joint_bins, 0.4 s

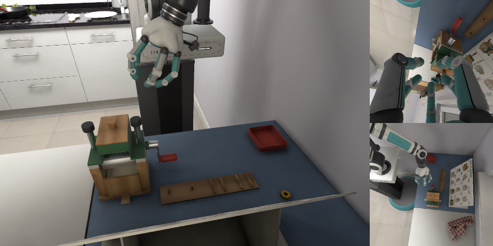R joints -5 -1 135 -37 52 61, 421 -89 284, 4 -47 -88, 85 -45 28, 50, tips 0 -38 146, 30 -10 146, 18 25 146, -18 25 146, -30 -10 146. Torso joints 719. Base. Camera 967 -90 534, -79 15 -60, 19 98 -1

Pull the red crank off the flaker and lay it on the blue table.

105 161 113 116 147 76 81 128 129 129 128 128 128 128 128 128 128 128 128 128 128 128 128 128 128 128
